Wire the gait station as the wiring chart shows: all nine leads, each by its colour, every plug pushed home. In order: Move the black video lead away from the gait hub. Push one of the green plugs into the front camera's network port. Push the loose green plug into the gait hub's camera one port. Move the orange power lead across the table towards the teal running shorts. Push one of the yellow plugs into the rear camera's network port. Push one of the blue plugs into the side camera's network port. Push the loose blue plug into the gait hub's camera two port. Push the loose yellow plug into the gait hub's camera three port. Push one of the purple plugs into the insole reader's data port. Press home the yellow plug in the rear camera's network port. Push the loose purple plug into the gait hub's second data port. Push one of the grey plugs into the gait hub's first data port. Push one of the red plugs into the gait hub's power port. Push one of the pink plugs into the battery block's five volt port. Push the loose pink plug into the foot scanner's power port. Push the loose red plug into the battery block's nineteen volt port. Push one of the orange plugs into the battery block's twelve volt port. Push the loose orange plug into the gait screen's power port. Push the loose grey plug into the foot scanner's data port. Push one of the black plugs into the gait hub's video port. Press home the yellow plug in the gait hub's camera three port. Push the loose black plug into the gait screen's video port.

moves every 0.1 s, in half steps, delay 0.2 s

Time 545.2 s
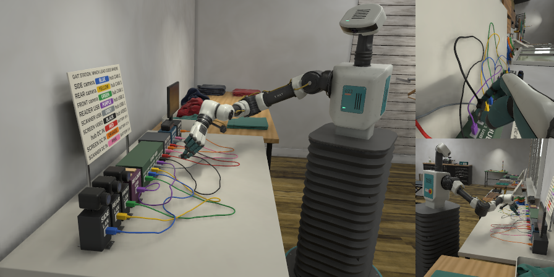C517 R483608562434575494521511403008t516531624i515561625m507545563r490542556l478542551e559573650

B493494446
B492493436
B490492428
B489491425
B490491425
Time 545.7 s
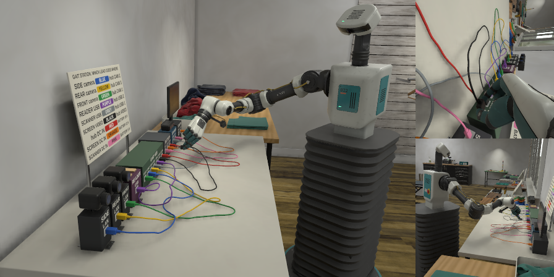C517 R481608601434575506503511401008t516531624i515561625m507545563r490542556l478542551e574573676

B490492427
B491493434
B492494442
B494495453
B496496467
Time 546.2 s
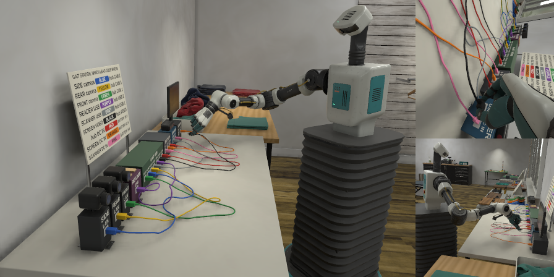C517 R489608650437575522479511403008t516531624i515561625m507545563r490542556l478542551e594573698

B498498482
hold
hold
hold
hold
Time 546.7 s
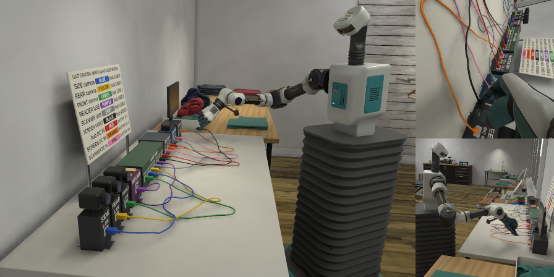C517 R496608671440575528469511406008t516531624i515561625m507545563r490542556l478542551e605573707

hold
R479506509499496502500
R457516515495492504500
R453522514492484502500
R457520515491480500500t500514496r500501500
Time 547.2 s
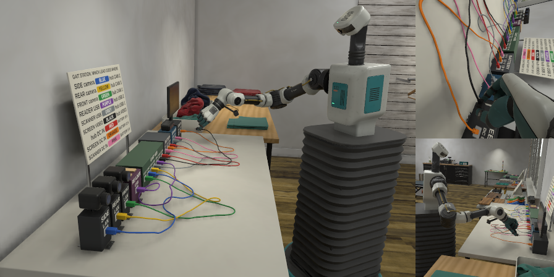C517 R493609672439575527471510405007t516531624i515561625m507545563r490542556l478542551e603578703

R461518512489478503500
R462518506490480506500
R463512504493488505500t501514496
R466506503496494502500
R481500501
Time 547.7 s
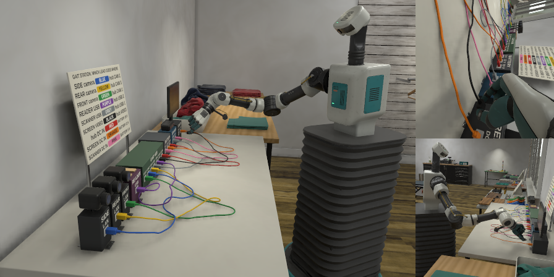C517 R482615674435575511486502401008t515531624i515561625m507545563r490543556l478542551e594581694

R496496500
hold
hold
hold
hold
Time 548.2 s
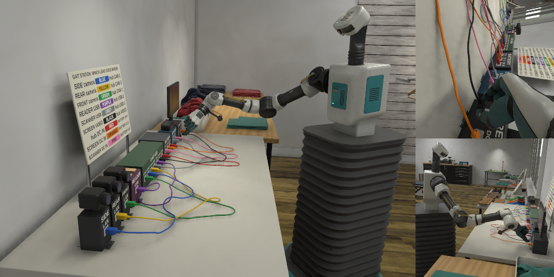C517 R477616675434574507489500401008t515531624i515561625m507545563r490543556l478542551e588581688

R498496499498500499500
R495494501496498500500
R494494503
R495496501
R497496501
